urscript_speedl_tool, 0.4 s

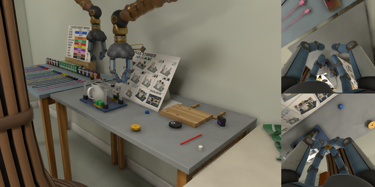R -95 284 1102, 0 100 0, -58 0 -82, 18, tips 0 -18 178, 18 0 178, 0 19 178, -19 0 178. L -288 246 1539, 0 100 0, 50 0 87, 36, tips 0 28 179, 28 0 179, 0 -27 179, -28 0 178. Base. Camera 452, 0 31 95, 100 -1 0

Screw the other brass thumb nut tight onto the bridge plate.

speedl(in_tool([-0.128, 0.007, 0.022, -0.01, 0.01, -0.76]), a=5) # right
rq_move(251) # right
set_thumb([0.000, 0.000, 0.000]) # right
set_index([0.000, 0.000, 0.000]) # right
set_middle([0.000, 0.000, 0.000]) # right
set_ring([0.000, 0.000, 0.000]) # right
speedl(in_tool([0.002, 0.001, 0.001, 0.00, 0.00, 0.00]), a=5) # left
rq_move(208) # left
set_thumb([0.000, 0.000, 0.000]) # left
set_index([0.000, 0.000, 0.000]) # left
set_middle([0.000, 0.000, 0.000]) # left
set_ring([0.000, 0.000, 0.000]) # left
set_base([0.000, 0.000, 0.000])
